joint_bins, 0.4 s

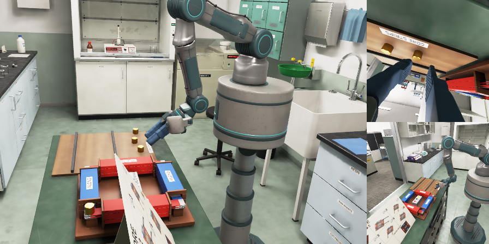R joints -44 64 134 16 -68 7, 420 288 951, 70 31 -65, -41 91 1, 37. Torso joints 415. Base. Camera 172 1477 1492, 9 -93 -35, -99 -12 6

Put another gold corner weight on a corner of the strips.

130 133 130 133 122 131 104 128 128 128 128
